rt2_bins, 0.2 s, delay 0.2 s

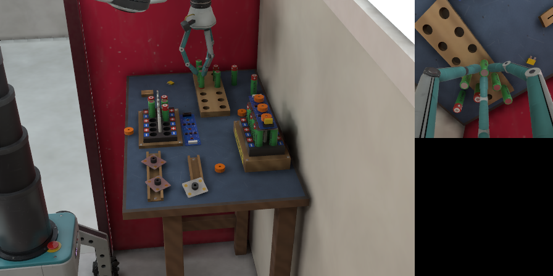R 572 162 74, 0 0 -100, -38 93 0, 14, tips 0 -12 199, 12 7 199, -12 7 199. Camera 410 -1320 804, 10 83 -55, 99 -12 -1

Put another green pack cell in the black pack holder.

0 125 122 162 128 128 128 254 128 129 128 127 128 128 129 127 127
